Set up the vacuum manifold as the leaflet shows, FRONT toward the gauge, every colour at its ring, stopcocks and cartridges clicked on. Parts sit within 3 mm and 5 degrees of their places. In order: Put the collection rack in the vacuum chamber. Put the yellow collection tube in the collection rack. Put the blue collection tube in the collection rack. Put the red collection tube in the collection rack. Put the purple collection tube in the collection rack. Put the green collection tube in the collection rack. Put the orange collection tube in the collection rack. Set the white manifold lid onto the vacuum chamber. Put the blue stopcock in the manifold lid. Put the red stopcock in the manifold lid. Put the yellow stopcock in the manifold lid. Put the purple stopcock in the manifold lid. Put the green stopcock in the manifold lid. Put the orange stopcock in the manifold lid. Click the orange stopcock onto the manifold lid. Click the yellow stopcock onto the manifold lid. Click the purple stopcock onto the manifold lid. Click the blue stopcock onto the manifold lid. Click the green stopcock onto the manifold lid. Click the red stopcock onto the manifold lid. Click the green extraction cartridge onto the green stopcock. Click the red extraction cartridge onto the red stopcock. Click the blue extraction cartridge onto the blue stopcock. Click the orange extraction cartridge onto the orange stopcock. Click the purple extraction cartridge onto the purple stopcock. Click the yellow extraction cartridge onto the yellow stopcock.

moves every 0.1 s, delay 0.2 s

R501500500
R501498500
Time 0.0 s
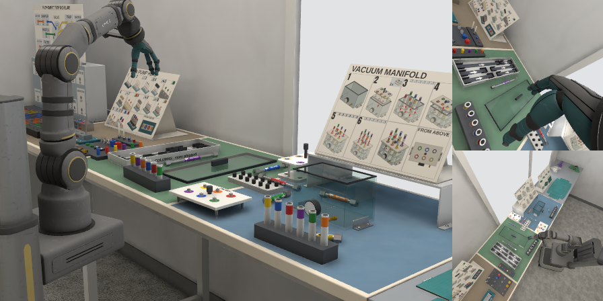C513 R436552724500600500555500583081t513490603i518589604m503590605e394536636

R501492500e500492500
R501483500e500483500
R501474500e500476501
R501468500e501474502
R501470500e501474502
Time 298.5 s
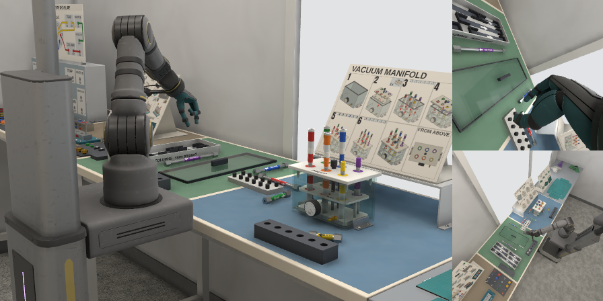C513 R466593731523597489560495579017t512518604i513560606m505536562e438519640

R423517506500500501500
R428521503
R442529501
R459535500
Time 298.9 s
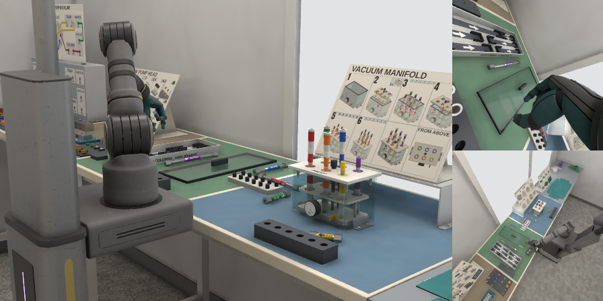C513 R439598734523597489561495579017t512518604i513560606m505536562e428524645

R478534499
R491528499
R499517499
hold
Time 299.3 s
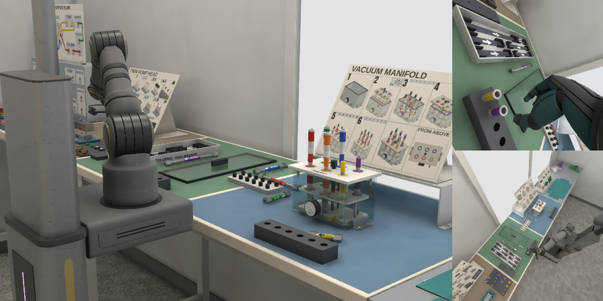C513 R428609735523597489561495579017t512518604i513560606m505536562e423529649

hold
hold
hold
hold
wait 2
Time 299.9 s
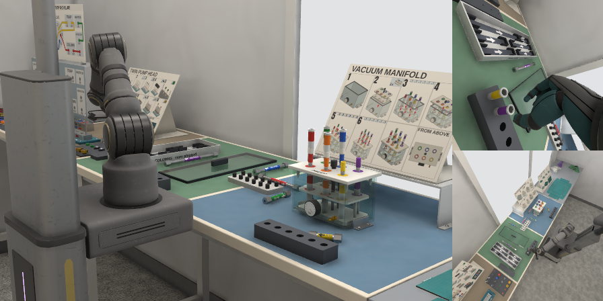C513 R428612735522597489561495579017t512518604i513560606m505536562e422530650

R502499499
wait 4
R500506500
R500514500
R500523500
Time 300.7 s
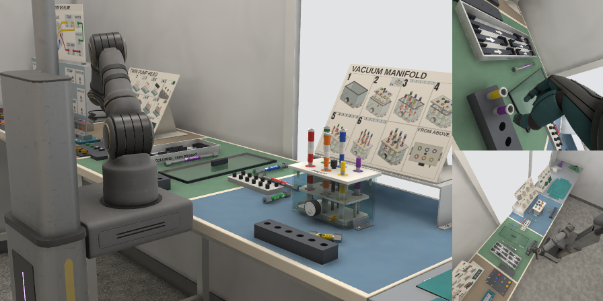C513 R428612734522597489561495579017t512518604i513560606m505536562e423530650

R501528500
R501527500
R501523499
R501514499
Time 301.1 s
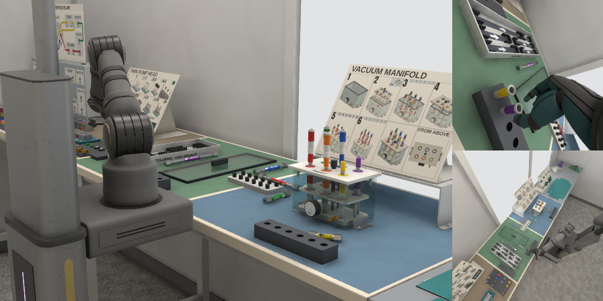C513 R428619735522597489561495579017t512518604i513560606m505536562e421533653

hold
hold
Rt500502500i500496500
Rt500504500i500494500
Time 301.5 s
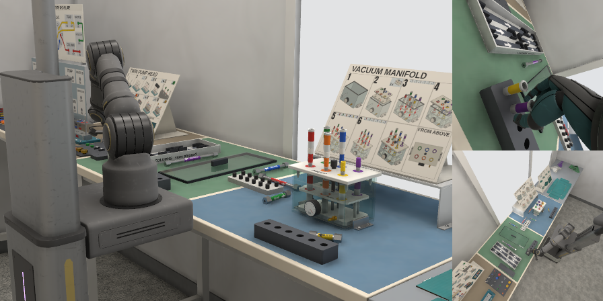C513 R428624735522597489561495579017t512518604i513560606m505536562e420535654

Rt500504500i500494500
Rt500504501i500494500
Rt500503500i500494500
Rt500504500i501494500
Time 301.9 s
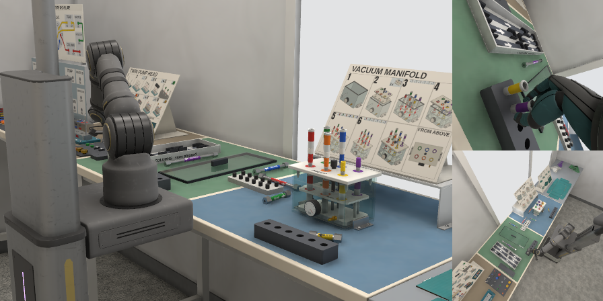C513 R428624735522597489561495579011t513522604i513555606m505536562e420535654

Rt500505500i501493500
Rt500501500i500498500
Rt500505498i501493497
Rt501510497i502488495m500500498
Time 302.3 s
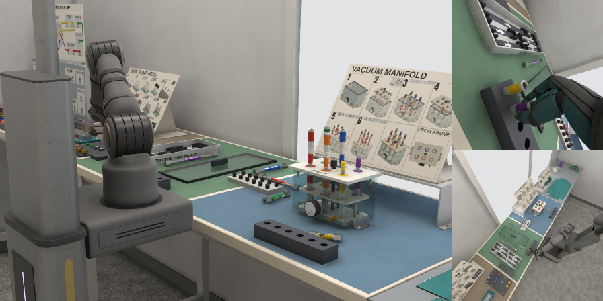C513 R428624735522597489561495579006t513525605i513550607m505536562e420535654

R501499500t502514495i503486494m500500497
R501493500
R501486499t501514496m500500497
R501478499
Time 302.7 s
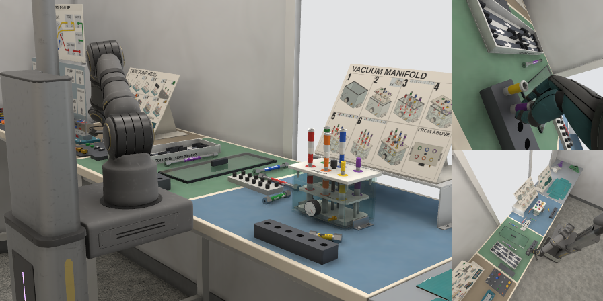C513 R428624735522597489561495579004t513525604i514548605m505536560e420535654

R501473499t502514496m500500497
R501475500
R501480500
Rt503514496m500500498
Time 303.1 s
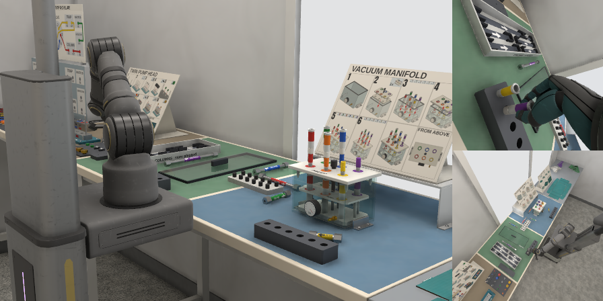C513 R428617735522597489560495579004t512525604i515548605m505536557e422531651

hold
R501498499
Rt503514496m500501498
hold
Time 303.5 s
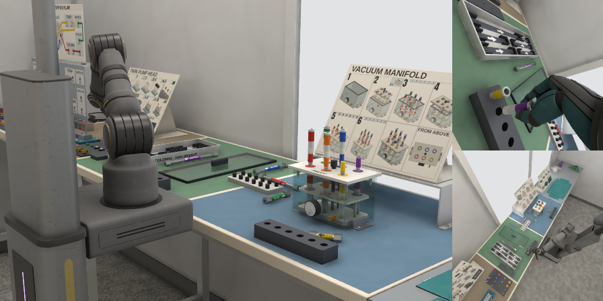C513 R428613735522597489561495579004t513525604i515548605m505536555e422530650

hold
R503490500
R507480500
R520468498
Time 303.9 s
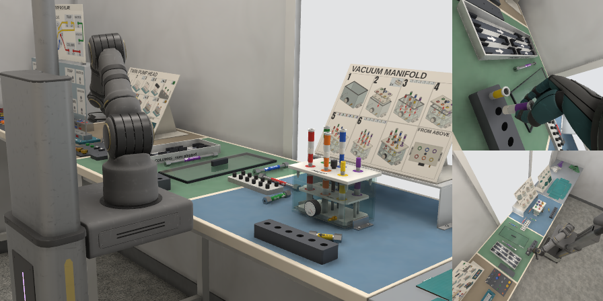C513 R428613734522597489560495579005t513525604i515548605m505537553e422530650

R536463495
R555465493
R568470490
R576475488
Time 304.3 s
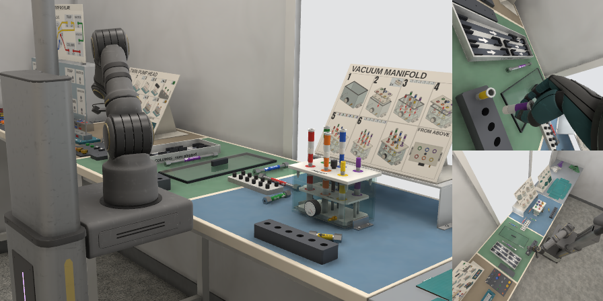C513 R436603734522597489560495580005t513525604i515548605m505537553e428524645

R578478485t504514495
R578479483
R578479480
R577479478
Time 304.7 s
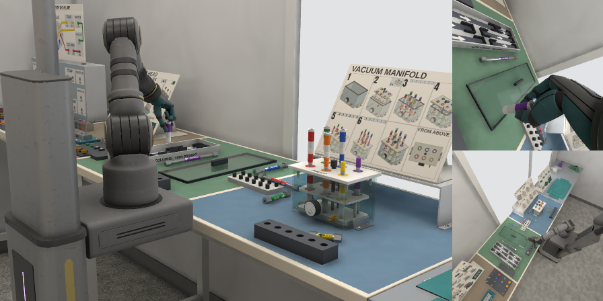C513 R461594729522597489560495580005t514525604i515548605m505537553e437518638

R577479476
R576479473
R575479471
R573479468499500499500
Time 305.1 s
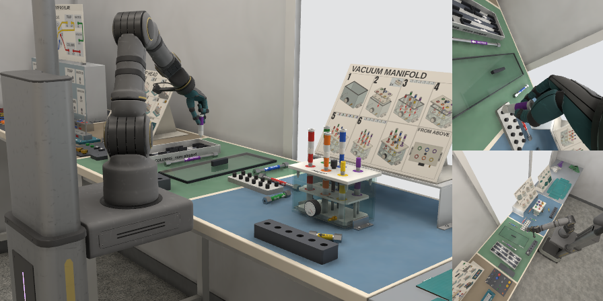C513 R487587721522597489560495580005t515526604i515548605m505537553e444515632

R572479466
R571479463t501513496
R570479460
R568479457
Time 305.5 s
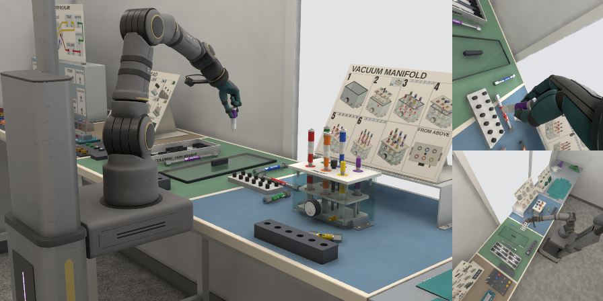C513 R511580710522597488561495579005t515526604i515548605m505537553e449514627

R566479455
R564479452
R562479450
R560479448
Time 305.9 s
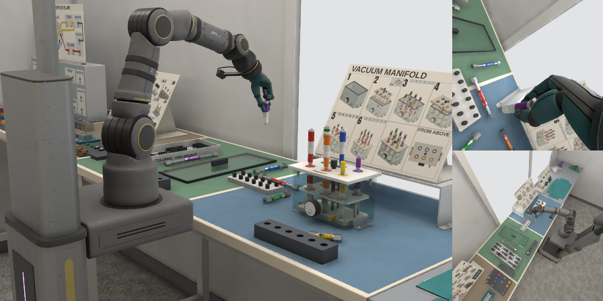C513 R534573695522597488561495579005t515526604i515548605m505537553e455514624

R558480446
R556480443
R554481441
R551484438
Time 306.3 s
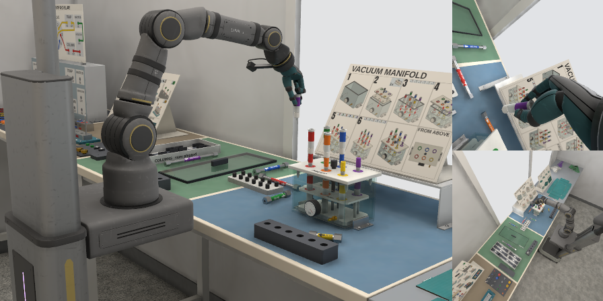C513 R554566676522597488561496579005t515526604i515548605m505537553e463516621

R549489437
R545497438
R540506442
R532518450499501499500
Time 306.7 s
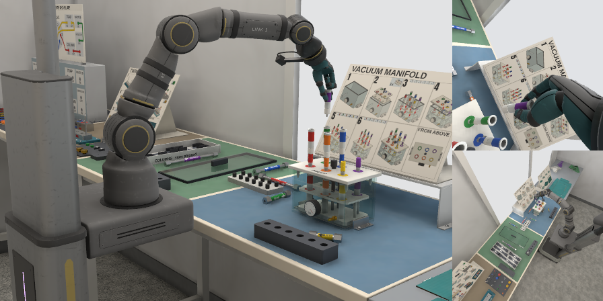C513 R571561655522597488560496580005t515526604i515548605m505537553e473520617

R525528459
R517539470
R511544480500500500500
R506540490
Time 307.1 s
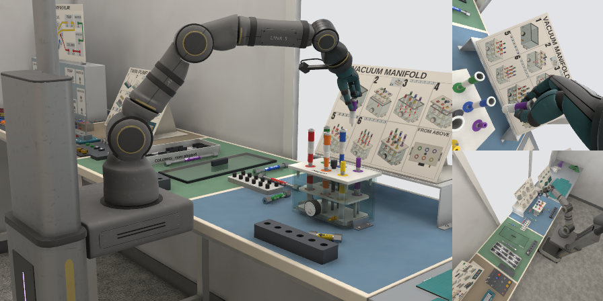C513 R582567638523597488561496579005t515526604i515548605m505537553e480524613

R502531496
R500518499
hold
hold
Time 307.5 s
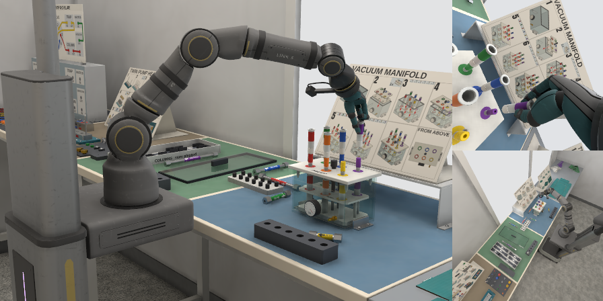C513 R584580634523597488561496579005t515526604i515548605m505537553e482526611

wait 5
R500500501
Rt500513496i501486495
hold
hold
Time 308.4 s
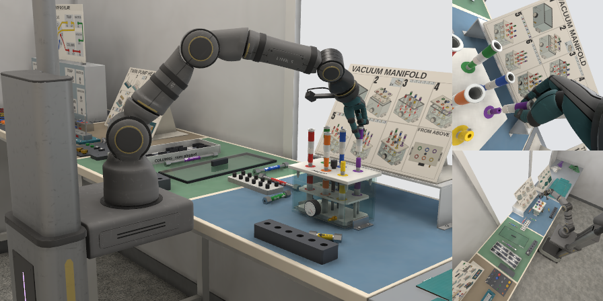C513 R583582634523597488561496579005t515526604i515548605m505537553e482526611

hold
R500502499
R499504499500499499500
R499505499
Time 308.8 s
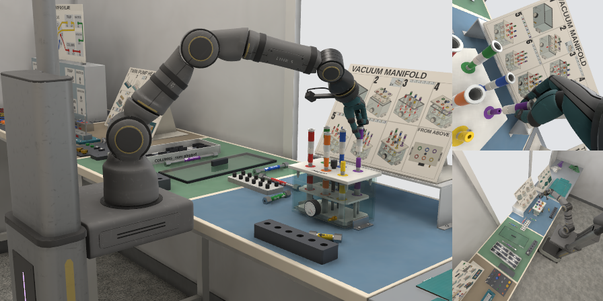C513 R583582634523597488561496579005t514526604i515548606m505537553e482526611

R500504499
R500503500
R500503500
R500503500
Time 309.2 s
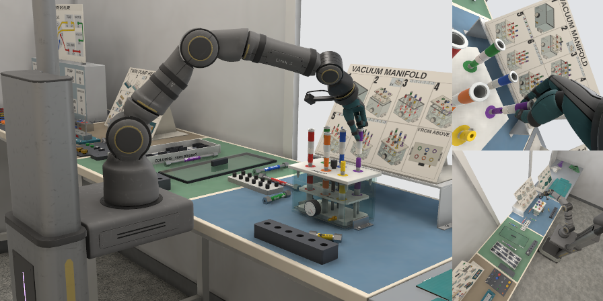C513 R583583634524596488560495580005t514526604i515548606m505537553e482525611

R500503500
R500505499
R500506499
hold
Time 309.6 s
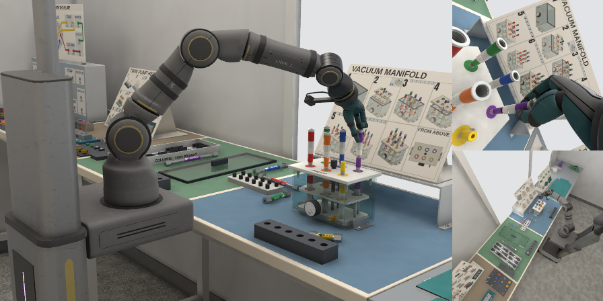C513 R583584634524596488560495580005t514526604i515548606m505537553e482525611

R501504500
hold
hold
hold
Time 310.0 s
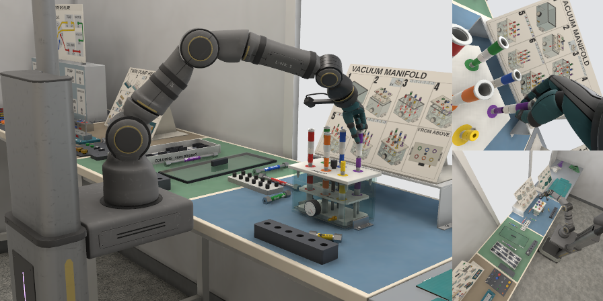C513 R583585634524596488560495580005t513526604i515548606m505537553e482526611

R500508500t503513496
R500512500
R500515500
R501516500
